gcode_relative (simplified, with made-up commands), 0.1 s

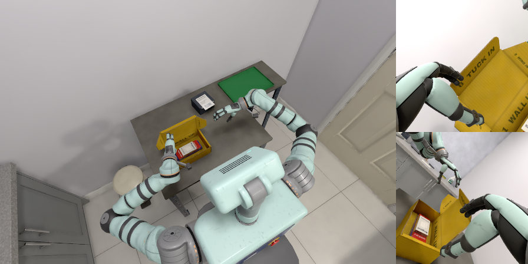R 484 -198 1034, 12 50 -85, 23 82 52, 68, tips 13 -1 105, 18 80 106, 3 80 105. L 480 84 1041, 54 -20 -82, -78 24 -58, 69, tips 13 1 105, 18 -81 105, 4 -80 105. Base. Camera 6 135 1852, 49 -20 -85, -47 -88 -7

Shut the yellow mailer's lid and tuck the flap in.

T1 G91 G1 X8.1 Y3.3 Z0.8 A1.7 B0.4 C-1.2 S65.9
T1 M100 (thumb) 0.1 3.1 0.1
T1 M100 (middle) 0.0 -2.2 0.0
T2 G91 G1 X1.4 Y13.9 Z-0.4 A1.5 B3.1 C-5.2 S69.5
